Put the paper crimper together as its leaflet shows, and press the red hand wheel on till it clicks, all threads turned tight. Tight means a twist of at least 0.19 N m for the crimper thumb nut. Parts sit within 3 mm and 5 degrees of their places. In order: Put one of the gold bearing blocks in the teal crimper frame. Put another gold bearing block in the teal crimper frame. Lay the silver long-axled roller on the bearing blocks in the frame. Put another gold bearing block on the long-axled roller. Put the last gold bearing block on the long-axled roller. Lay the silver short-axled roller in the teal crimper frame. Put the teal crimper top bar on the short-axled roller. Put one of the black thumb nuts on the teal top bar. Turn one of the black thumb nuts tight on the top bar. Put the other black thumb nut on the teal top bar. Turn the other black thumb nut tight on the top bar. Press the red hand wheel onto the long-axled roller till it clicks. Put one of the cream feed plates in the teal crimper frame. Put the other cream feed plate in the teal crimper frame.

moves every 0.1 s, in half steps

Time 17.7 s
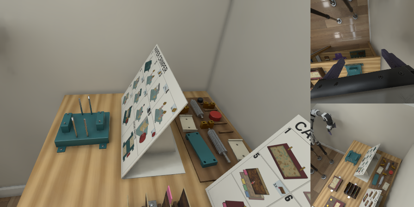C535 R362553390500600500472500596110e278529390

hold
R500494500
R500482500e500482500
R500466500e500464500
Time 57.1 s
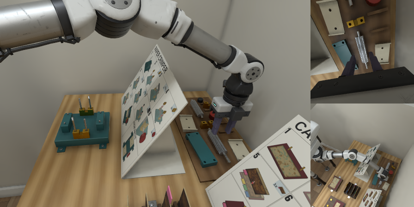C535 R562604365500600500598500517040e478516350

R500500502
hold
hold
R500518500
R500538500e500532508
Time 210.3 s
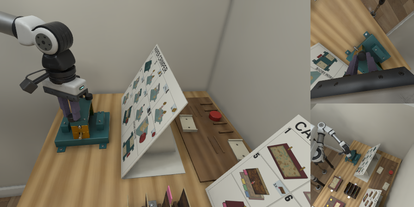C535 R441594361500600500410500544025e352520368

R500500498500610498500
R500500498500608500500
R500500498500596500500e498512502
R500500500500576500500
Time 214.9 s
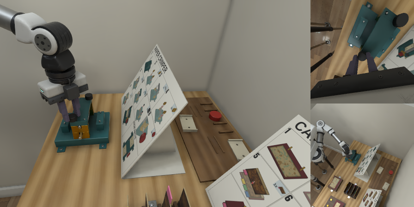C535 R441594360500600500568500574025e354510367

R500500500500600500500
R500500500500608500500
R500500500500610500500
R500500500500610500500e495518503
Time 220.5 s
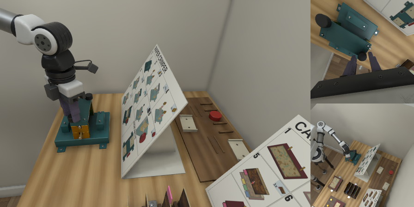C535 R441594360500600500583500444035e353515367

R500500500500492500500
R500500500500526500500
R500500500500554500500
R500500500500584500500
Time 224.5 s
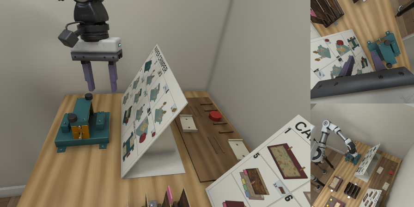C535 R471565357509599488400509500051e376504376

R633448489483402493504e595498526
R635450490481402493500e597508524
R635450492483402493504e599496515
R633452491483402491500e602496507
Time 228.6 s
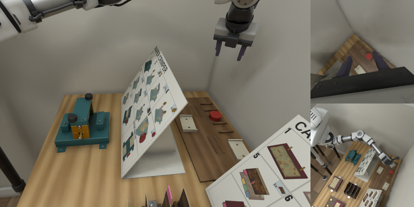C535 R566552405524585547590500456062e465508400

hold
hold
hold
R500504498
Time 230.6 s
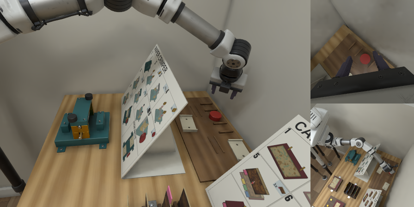C535 R573591406523585547590500456062e475508383

R500522500e503516505
R500546500e506538513
R500574498e507564521
R500586498e507578523
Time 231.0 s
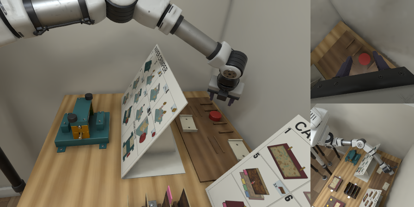C535 R573601405523585547590500456062e476515385

R498588498502502500500e505580519
R500574500e502576516
R500554498e499556510
R500536498e499536504
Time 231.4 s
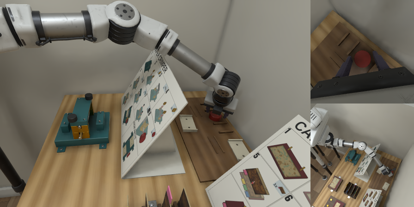C535 R573615405523585548590501455062e476530389

R500516500
hold
hold
R500500500500500500476
hold
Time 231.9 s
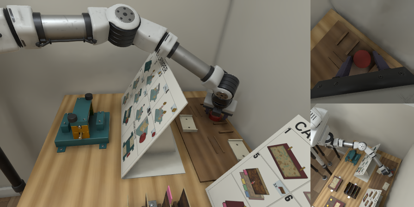C535 R573616405523585548590500455062e476532389

hold
hold
hold
hold
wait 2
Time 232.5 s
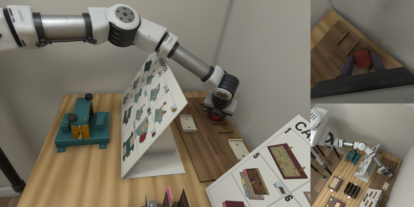C535 R573617405523584548590501455048e476532389

R500470500
R500438500
R496400497498500500500
R487380492498502502500
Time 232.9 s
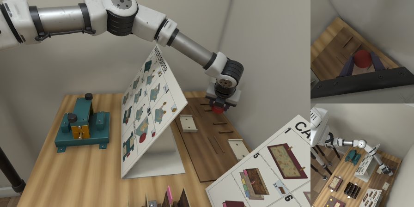C535 R572602405524585547589500455048e475525391

R472368484495508503500
R456372473493512505500e451412541
R439382462491514507500e440424550
R428390455491518509500e435448557
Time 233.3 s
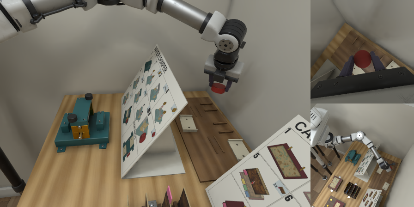C535 R562577399525587541585501447048e465507399

R420396451488520510500e433480567
R416398451488522510500e436496565
R416400451489522508500e443500554
R415400449488522510500e446484538
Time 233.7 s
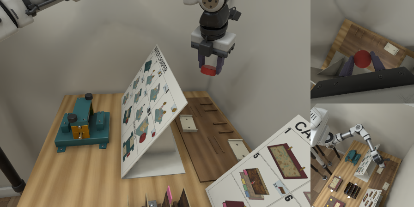C535 R545557388526592531576501435048e452504411

R410408442486528514500e457494532
R403418435485536522500e464500527
R394440427483552532500e475506520
R387462418482568542500e482494509
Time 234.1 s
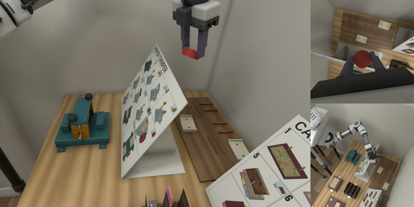C535 R524542374516598515552504415048e444502417

R380488413482580552500e498500502
R375508416487584557500e517514494
R373532428498582556500e520502487
R377550441508578554500e523490479
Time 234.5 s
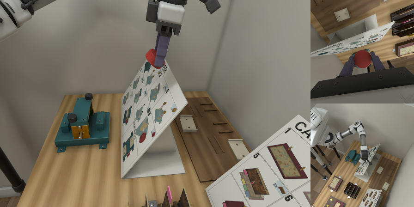C535 R499545359485598510495509401048e445503416

R381566458519572547500e532496475
R388578467524566542500e541504470
R393584474528564541500e545488456
R395584474528564541500e554490448
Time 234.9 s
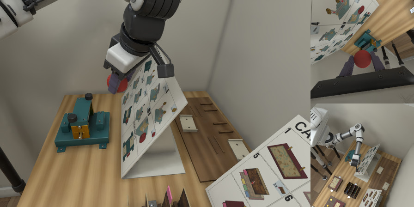C535 R477561352468586539447517417048e452501410

R395584474527564538500
R397584474525562538500e577512421
R402584477524562540500e585526404
R408586480523560538500e586532384
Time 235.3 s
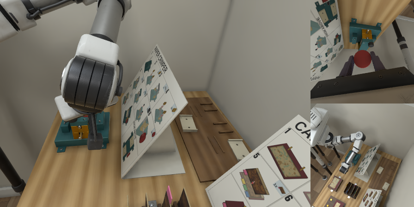C535 R456578347470567568413510452048e467503394

R426598493521554534500e580548385
R450602509519546523500e563540380
R473586516514532514500e542538411
R489560517509518505500
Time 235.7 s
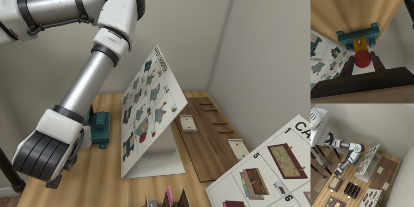C535 R447597349482554583402500479048e481512370

R499530510504508503500
R501512504
hold
hold
R500498500
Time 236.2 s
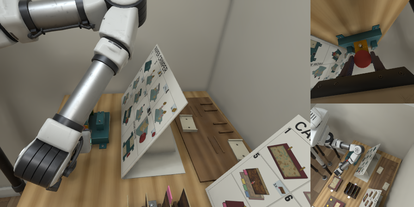C535 R447600350484553583402500481048e482515369

hold
hold
R500498500
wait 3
R503526496
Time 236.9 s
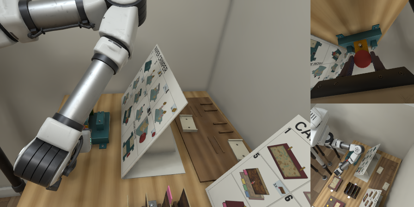C535 R447600350484553583402500481048e482515369

R503552496
R502560500
R501550504
R501528504
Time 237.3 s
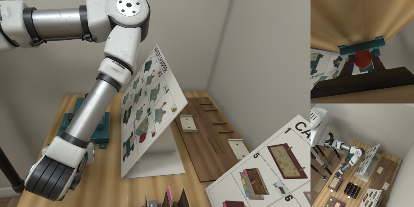C535 R448611350484552584402500481048e484523366

R500510502
hold
R500500500
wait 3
R500502500
hold
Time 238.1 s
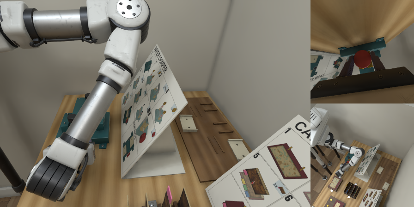C535 R448611350484553583402500481048e484524366

hold
hold
R500500502
R499500506
R499498508
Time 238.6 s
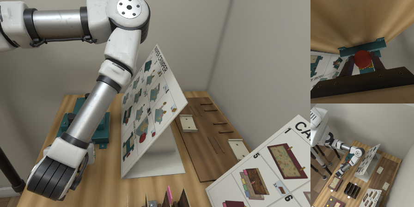C535 R448611351484553583402500481048e484524367

R499498510
R498500510
R498500512
R499500510
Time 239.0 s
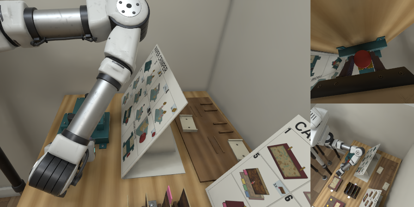C535 R447611353484553583402500481048e484524368

R499500510
R498500510
R499498510
R498498510
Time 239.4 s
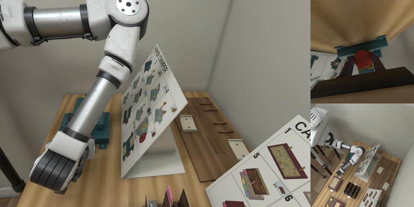C535 R447611354484553583402500482048e483523370

R498500512
R498500514
R500500500500500500500
hold
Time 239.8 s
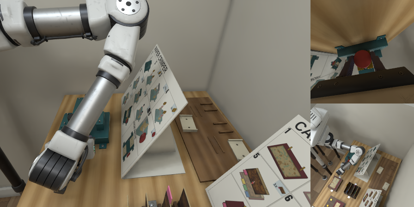C535 R447611354485553583402499482048e483523370

hold
R500500502
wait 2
R503500496502498500500
R503500492
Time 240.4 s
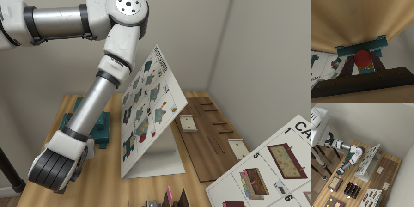C535 R447611354485553583402499482048e483523369

R503500490
hold
hold
R502500500
R501500506500498500514
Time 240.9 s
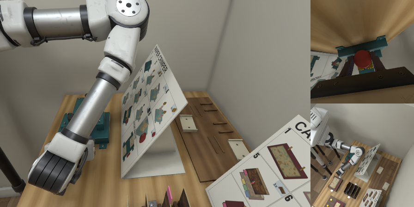C535 R447611354485553584402499482048e484524369

hold
hold
hold
hold
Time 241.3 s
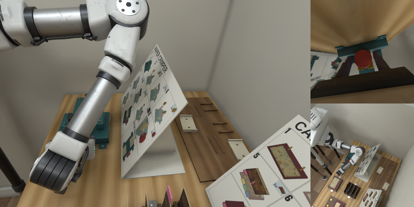C535 R447611355484553584402499482062e483523369

hold
hold
hold
R504484476
R509462455
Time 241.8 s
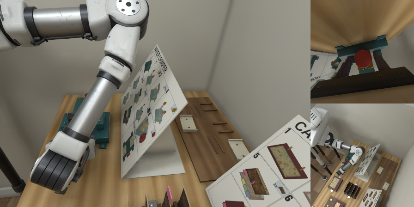C535 R447610353484553583402499482062e483523369

R513424453
R516396472498496498504
R531390509493484493500
R552400544488472488510
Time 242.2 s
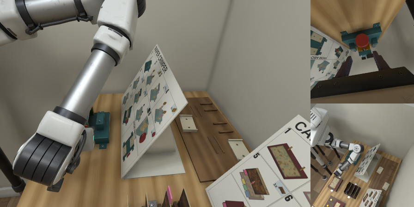C535 R451592347482555581403501478062e480508371

R571414567484464485500
R580426575482460483506e395432632
R585432578481458481500e396466626
R585432580481456481505e402494615
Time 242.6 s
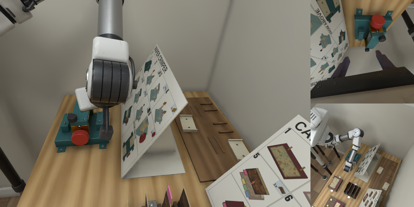C535 R467576361469568566413507452078e459493397

R587432580481458481500e412496588
R587432578481458481506
R587432578481458481500
R587432578481458481505
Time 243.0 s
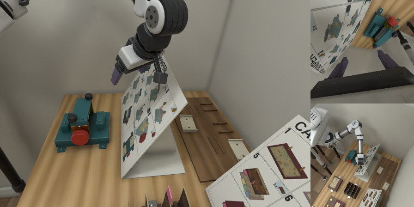C535 R484561376462581545432508427089e444491411

R587432578481458481500
R589434578481458481505
R593442579483456481500
R599454582483454479500
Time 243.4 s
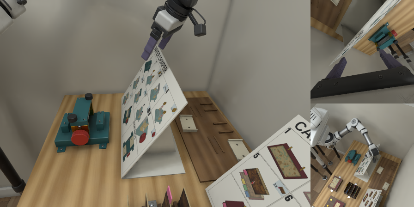C535 R502548392464591521458504409099e440492414

R604480587486454476500
R606504591490454472500
R602530588494456473500
R595544581496458475503
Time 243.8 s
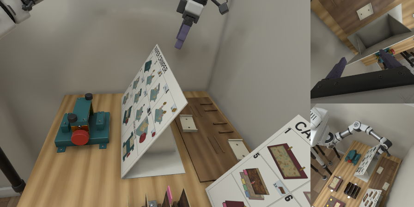C535 R523546409477597502489500401099e447499413

R575544564499468480500
R552534544500478486500
R527518524501488492500
hold
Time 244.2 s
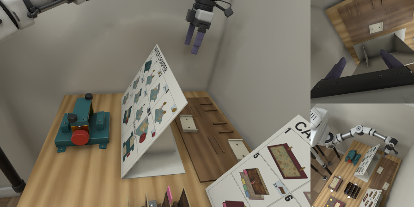C535 R535553419487599497507498400102e453506411

hold
hold
hold
hold
B499498500
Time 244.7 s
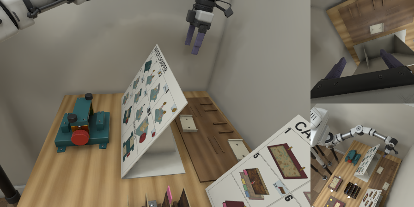C535 R535553420487599498507499400102e453506411

B498491500
B495482500
R501500496 B493473500
B491467500
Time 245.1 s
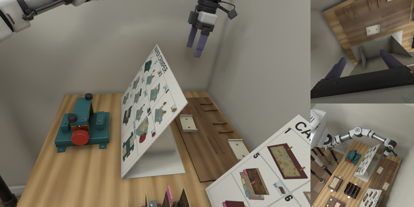C535 R536553411487599498507499400102e454506405

B490463500
B489462500
B490464500
B491469500
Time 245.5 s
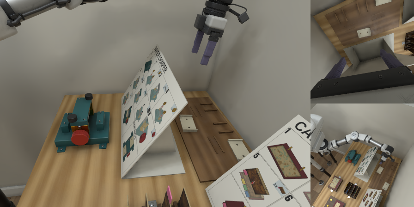C535 R538553395487599498507499400102e456506389

B493476500
B496484500
hold
hold
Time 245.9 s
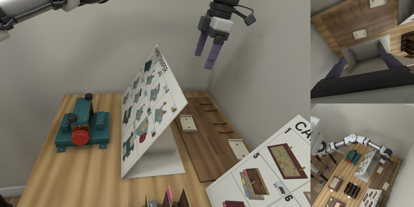C535 R539553390487599498507499400102e457506381

R500502502500500500500
hold
hold
hold
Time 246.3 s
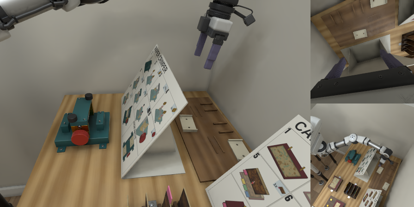C535 R539553390487599498507499400102e457506382

hold
hold
R500502498
R505514497500502500500
R509536491e507502495
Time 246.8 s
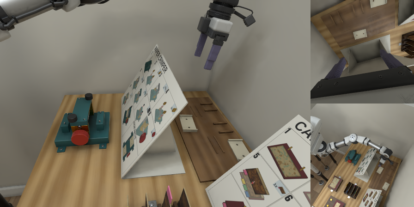C535 R539554390487599498507499400102e458506382

R512558486498504500500e511498492
R513578484498504502500e514500488
R513594484498504502500e516506486
R508606487500504500500e518506487
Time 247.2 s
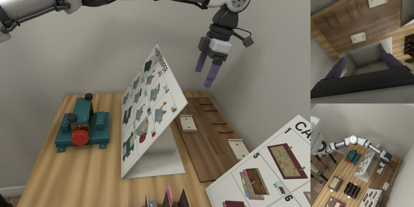C535 R542569387486599497504498400102e461507379

R503608494e514504486
R495604503500500498500e514502486
R490594511500496498500e514502488
R487580516502496498500e512502490
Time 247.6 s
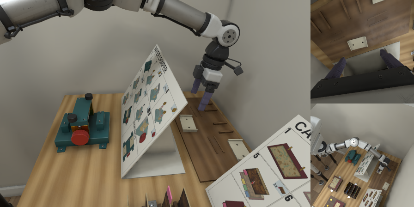C535 R542590387487599498504498400102e464508377

R487562518502496498500e509500491
R489544517502496498500e503498492
R492524511e503498496
R497510504
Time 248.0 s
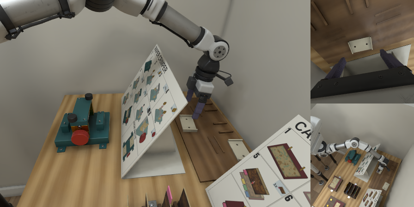C535 R539600390487599499507500400102e465508375

hold
hold
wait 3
R500500502
hold
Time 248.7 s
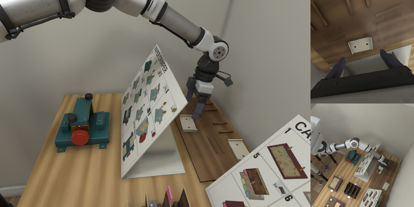C535 R540600391487599499506500400102e465508375

hold
hold
R498524500e499518508
R498548500e498538516
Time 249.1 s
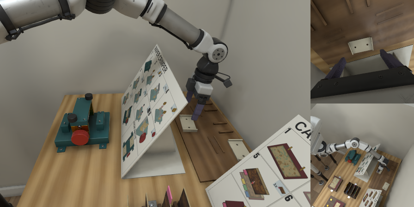C535 R539603391487599499506500400102e465509376

R498570500500498498500e499554522
R500572502e499560522
R500560502e500554516
R500540500e500538510
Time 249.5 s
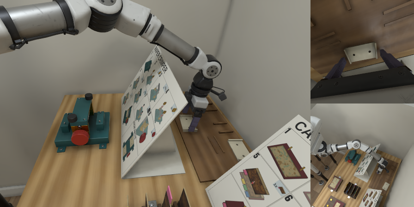C535 R539616391488599499507500400102e465521380

R500520500
hold
hold
R500500500500500500476
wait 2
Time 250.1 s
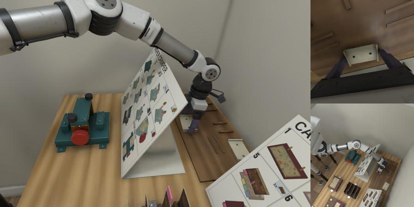C535 R539618391488599499507500400102e465523380

hold
hold
hold
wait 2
R500470500e489490508
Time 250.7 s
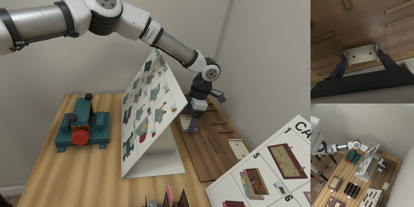C535 R539618391488599499507500400089e465523380

R498438500e477482519
R492398501e466460523
R482376499500498500500e461434518
R474362496e455430519
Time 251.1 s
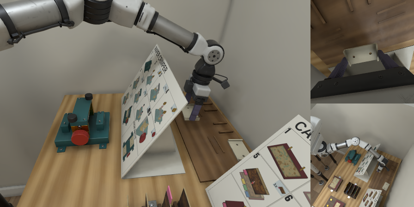C535 R537600391489599499508500400089e459515384

R468362495500498502500e451434517
R466362495500496502500e451446517
R466362495e451462519
R464362495500496502500e455476519
